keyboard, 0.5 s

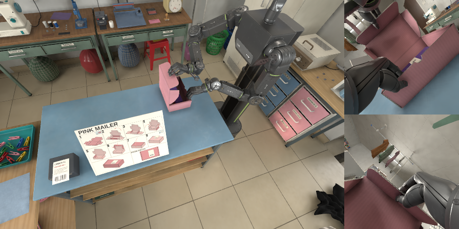R 32 713 748, -84 43 -33, -39 -90 -17, 0, tips 13 32 104, 18 41 105, 5 42 103, -12 41 103, -23 39 92. L 168 898 737, -42 90 -7, 89 43 15, 0, tips 13 -34 104, 17 -45 105, 3 -43 105, -11 -41 102, -24 -43 92. Base. Camera 1777, 5 84 54, 100 -6 0

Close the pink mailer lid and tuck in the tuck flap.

R> d1 r3 thumb -1 -3 5 index 0 2 2 ring 0 1 0 L> thumb -1 1 0 ring 0 1 -1
